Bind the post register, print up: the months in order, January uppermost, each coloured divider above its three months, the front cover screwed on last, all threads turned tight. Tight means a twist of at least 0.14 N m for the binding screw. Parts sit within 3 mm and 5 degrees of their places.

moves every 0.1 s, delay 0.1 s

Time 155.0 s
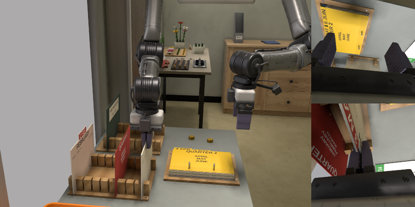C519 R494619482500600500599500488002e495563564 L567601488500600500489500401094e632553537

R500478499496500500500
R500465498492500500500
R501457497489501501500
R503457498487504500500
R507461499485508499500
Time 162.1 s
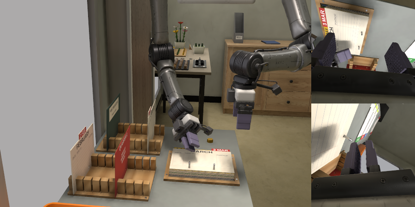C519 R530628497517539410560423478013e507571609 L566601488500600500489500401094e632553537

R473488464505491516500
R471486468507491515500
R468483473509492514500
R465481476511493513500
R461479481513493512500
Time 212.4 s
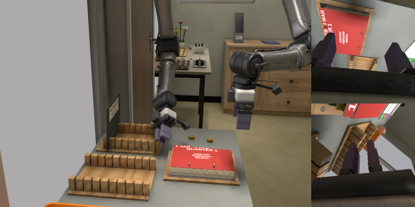C519 R504633522495550414563435458018e514566631 L566601488500600500488500401094e632553537

R457502492512493513500
R460501494513494512500
R464499496514494512500
R467496499515494511500
R471492502515495511500
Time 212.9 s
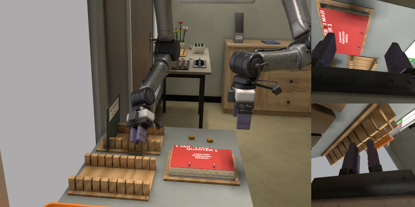C519 R482633518492568427582463456018e513568623 L567601488500600500489500401094e632553537

R475488505515496510500
R482485508516496509500
R485481513517496508500
R488477518518497507500e504500498
R490474523519497506500e503499501
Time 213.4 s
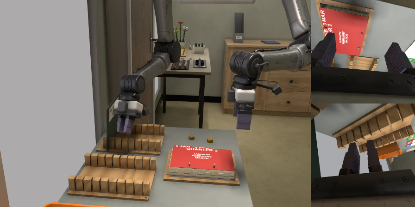C519 R471625523484585450589491456018e513569619 L567601488500600500489500401094e632553537

R491473527519497503500
R490473531518496501500
R489473535518494499500
R489475538517492497500
R488477538516490495500
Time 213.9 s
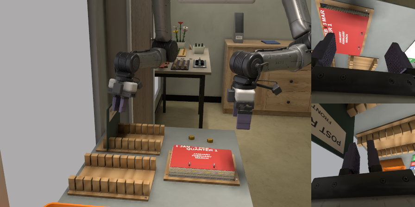C519 R465610540483596480593508464018e509569622 L567601488500600500488500401094e632552537

R487481538514488492500
R487485534511487491500
R489489530509488491500
R493501520506491493500
R497519509
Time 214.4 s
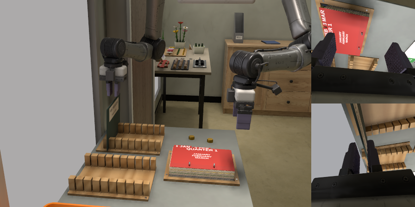C519 R458601558498600499599501486018e495567631 L566601488500600500488500401094e632552537

R500528502
R501526500
R500518499
R500510499
R501505500
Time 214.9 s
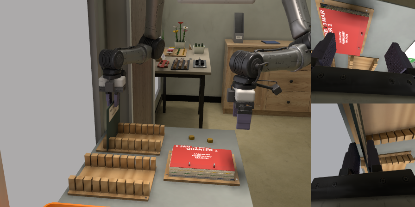C519 R458613559500600500599500488018e494566632 L566601488500600500489500401094e632552537

hold
hold
hold
R499500500500500500482
Re502501498
hold
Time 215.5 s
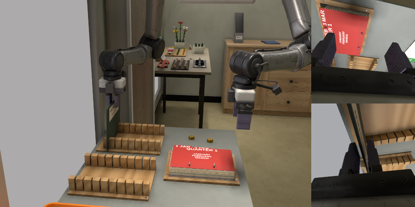C519 R458614559500600500599500488018e495566632 L567601488500600500489500401094e632552537

hold
hold
hold
hold
hold
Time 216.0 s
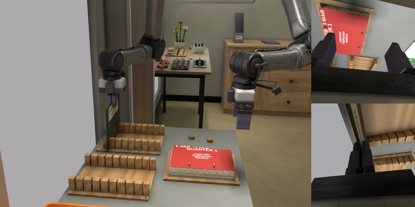C519 R458614559500600500599500488003e495566632 L566601488500600500488500401094e632552537

hold
hold
R501489499498500499500
R501477499496500500500
R501465498492500501500
R501457496489501501500
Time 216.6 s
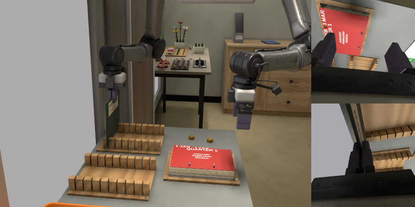C519 R458607559499600496599500488003e495566633 L566601488500600500489500401094e632552537

R500455489489504502500
R501459480490508504500
R502465471491511506500e511509474
R504471467491512506500
R504477464490512507500
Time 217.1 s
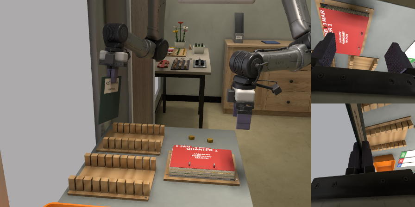C519 R459585549490597477597505475002e498567630 L567601488500600500489500401094e632553537

R504482464488511508500
R504489464486508507500
R504495466484506506500
R504500469482504504500
R505505473481502501500
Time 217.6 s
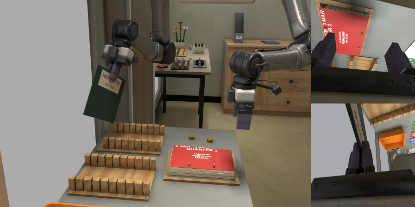C519 R461578530473586457590507458002e507570617 L567601488500600500488500401094e632553537

R506510478481500499500
R506514483482498497500
R509517489482497494500
R511519494482497492500
R516520499483498490500
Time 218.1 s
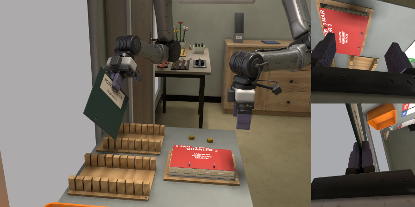C519 R465585519479568430591487460002e513569622 L566601488500600500489500401094e632553537

R520521502484498488500
R524520505485499487500
R527519508486501487500
R533519509487503486500
R537519508488504485500
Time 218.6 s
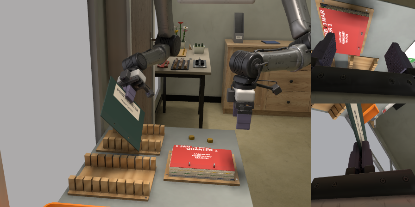C519 R478596521492548413584456468002e513565635 L566601488500600500489500401094e632553537

R539518507490504485500
R541517506491504485500
R544517503491505484500
R546518501492506483500
R546519500493506483500
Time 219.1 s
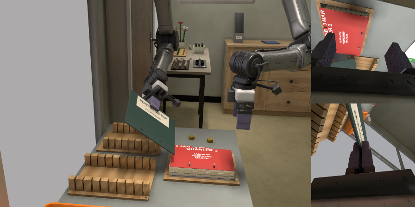C519 R500605524495533406564428472002e513561643 L567601488500600500489500401094e632553537

R545520499493506483500
R543521498493506483500
R542522497493506483500
R541523496493505483500
R538524496494505484500
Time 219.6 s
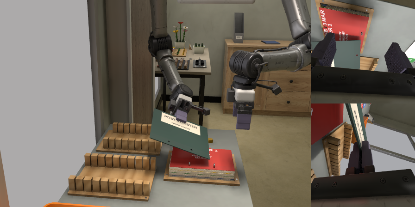C519 R525617523492522403534409477002e505565636 L566601488500600500488500401094e632553537

R533524496495505484500
R530523496495505483500
R523520497495505484500
R517516497496504487500
R509509499498502492500
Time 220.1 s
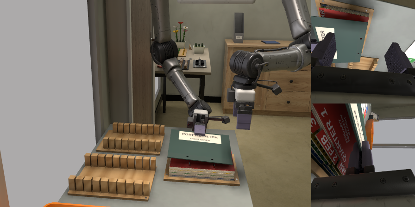C519 R541629522489515402503401485002e509570619 L567601488500600500489500401094e632553537

hold
hold
hold
R499503499
R499507499
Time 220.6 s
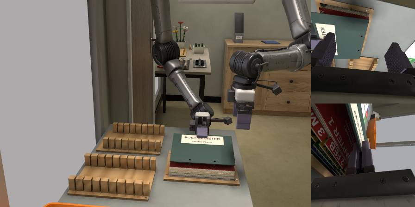C519 R542631522488515402498401485002e511570616 L567601488500600500489500401094e632553537

R500509499
R500508500
R500505500
hold
hold
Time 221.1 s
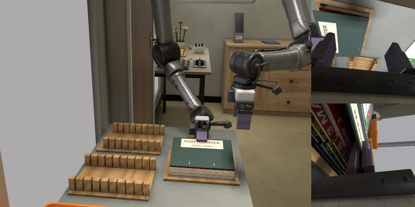C519 R542635521488515402498401486002e511570612 L567601488500600500489500401094e632553537

hold
R500500500500500500511
hold
hold
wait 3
R500500504500500500513 L505499501
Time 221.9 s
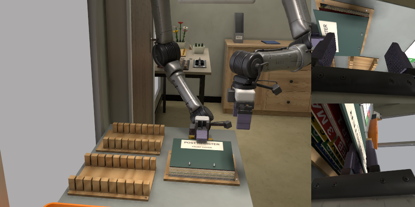C519 R542635521488515402498401485013e511570612 L567601488500600500489500401094e632553537

R501500511 L514499502
R503500520 L525498504
R504499527 L532497506
R505499530501497501500 L536497506
R505500528503493503500 L537497506
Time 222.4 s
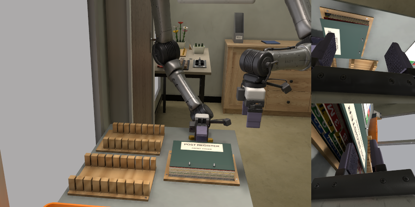C519 R543634529488515402498401485026e511570618 L576600489500600500489500401094e640552539

R504501524505489505516e481497520 L533497505
R504502520506486506500 L528497504
R504504518507484507500 L518498503
R505504516507484507500 L508499501
R504503515508484507500
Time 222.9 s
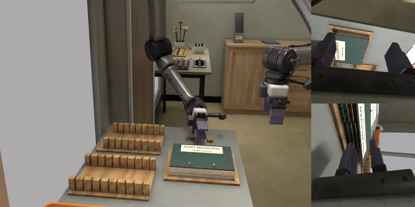C519 R545635542507524403511403477026e501567629 L592599492500600500488500401094e655550544

R503503513509484507500
R503504512509484508500
R503504511508485508500
R501504511508485508500
R501504511509485508500
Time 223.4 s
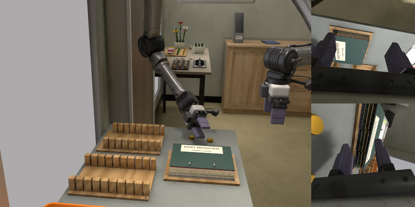C519 R547637549530541414533411469042e494565636 L593599492500600500488500401094e655550544

R500504510509485508500
R501504509508485508500
R500504509508485509500
R499504510509485509500
R499504510509486510500
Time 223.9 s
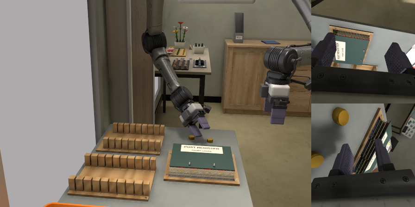C519 R547639554544560433556423468042e499562644 L592599492500600500489500401094e655550544

R497504508509488511500
R497504508510489512500
R497503508510489513500
R496503508510490513500
R495504508511491513500
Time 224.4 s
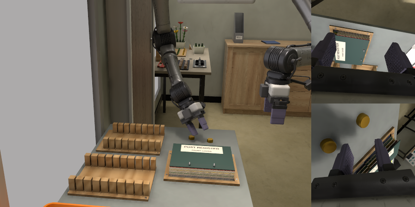C519 R546641559542579456577443472042e511560646 L593599492500600500489500401094e655550544

R495504507511492514500
R494504507510492514500
R494504507510492514500
R492505506511491514500
R493504506511491514500
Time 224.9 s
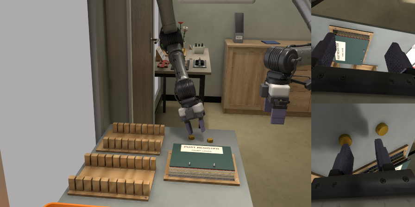C519 R542644564525594479593470477042e519560644 L593599492500600500489500401094e655550544

R492503506510491514500e496506490
R493502506509492513500e488508490
R492501505507493511500
R495500503505496507500
hold
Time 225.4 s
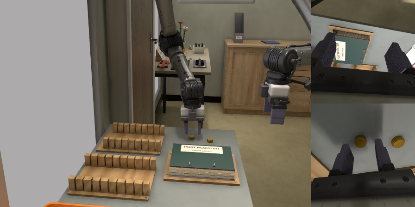C519 R538645567502600498599497490042e518563638 L592599492500600500488500401094e655550544

hold
hold
R500510499
R500519499
R499517499
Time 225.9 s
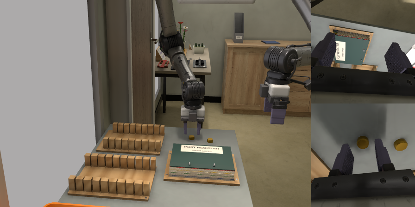C519 R538647567500600500600500491042e518563637 L593599492500600500489500401094e655550544

R499511500
hold
hold
R500500500
R500500500500499500460
